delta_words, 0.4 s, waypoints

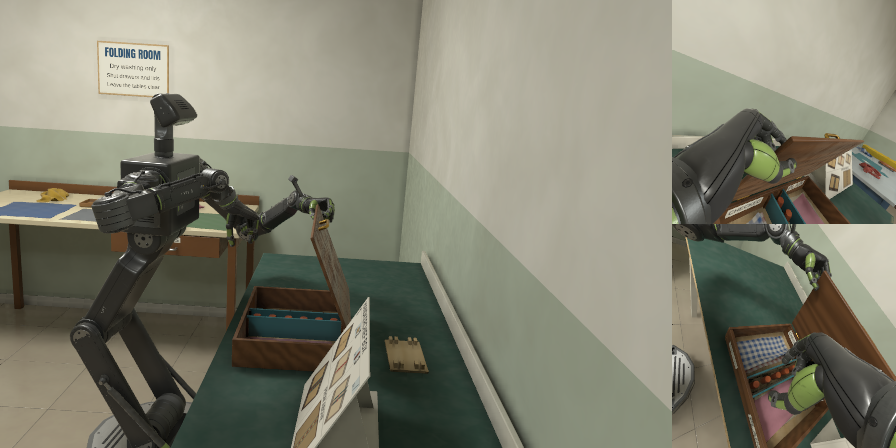R -257 472 1707, 1 100 1, 74 -1 67, 31, tips 15 15 124, 15 78 125, 6 43 75, -10 40 66, -21 39 59. L -23 425 1906, -2 30 -95, -93 36 13, 11, tips 15 -28 124, 15 -65 125, 6 -44 74, -10 -40 66, -21 -39 59. Base. Camera 777, 1 23 97, 100 -6 0

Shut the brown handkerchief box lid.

R right 0 close 1t500500500i500500500m500500500r500500499l500500500 L left 56 down 30 near 1 tipaway 2 cw 3 tipright 8 open 1t500500500i500500500m500500500r500500500l500500500 B500500500
